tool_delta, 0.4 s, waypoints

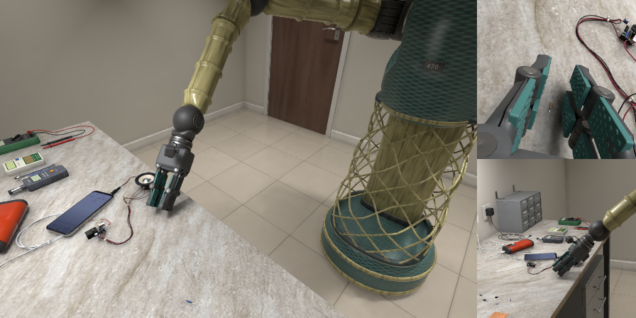R -206 450 508, -28 68 -67, -93 0 38, 24. Camera 481, 0 53 85, 100 1 0

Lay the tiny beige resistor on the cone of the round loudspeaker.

R497500502500500500476
